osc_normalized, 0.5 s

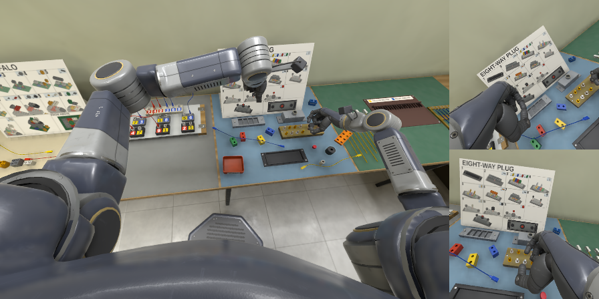R 549 -311 130, 0 50 -87, 100 0 0, 12, tips 17 28 107, 17 67 108, 7 43 74, -10 40 67, -21 39 59. L 548 -77 266, 0 -17 -99, -100 0 0, 0, tips 18 -39 106, 20 -51 107, 7 -44 68, -10 -41 60, -22 -40 55. Base. Camera 100 4 665, 49 5 -87, 9 -100 0

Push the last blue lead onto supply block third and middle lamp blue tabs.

[0.000, 0.000, 0.000, 0.005, 0.000, -0.001, 0.74, 0.000, 0.000, 0.000, 0.000, 0.000, 0.000, 0.000, 0.000, 0.000, 0.000, 0.000, 0.000, 0.000, 0.000, 0.000, 0.040, 0.137, -0.099, 0.032, -0.010, -0.101, 1.00, 0.001, 0.040, 0.011, -0.009, -0.056, 0.004, 0.000, 0.001, 0.017, 0.001, 0.000, 0.012, -0.002, 0.002, 0.012, 0.000, 0.000, 0.000]
